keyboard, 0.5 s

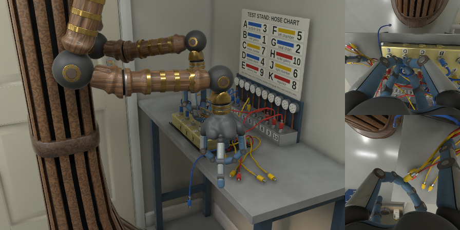R 150 585 1009, 7 100 -2, 98 -7 -20, 0, tips 0 -8 162, 129 0 171, 0 9 162, -115 0 177. L 93 529 1279, 5 99 -14, -92 10 37, 8, tips 0 14 177, 12 1 178, 0 -14 178, -15 0 178. Camera 1485, -1 38 93, 100 3 0

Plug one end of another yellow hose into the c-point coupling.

L> a1 f2 x8
